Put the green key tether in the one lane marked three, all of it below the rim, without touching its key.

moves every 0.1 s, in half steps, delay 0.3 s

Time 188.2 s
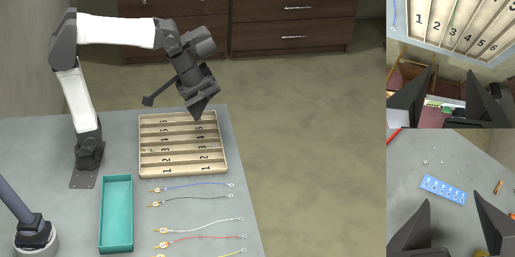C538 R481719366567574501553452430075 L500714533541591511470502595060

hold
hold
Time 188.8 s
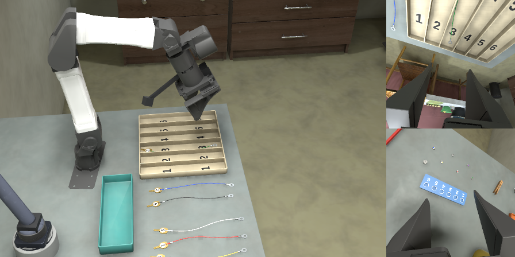C538 R481719366567574501553452430075 L500714533541591511470502595060

hold
hold
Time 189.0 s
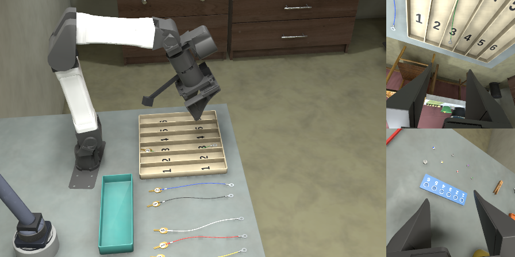C538 R481719366567574501553452430075 L500714533541591511470502595060

done
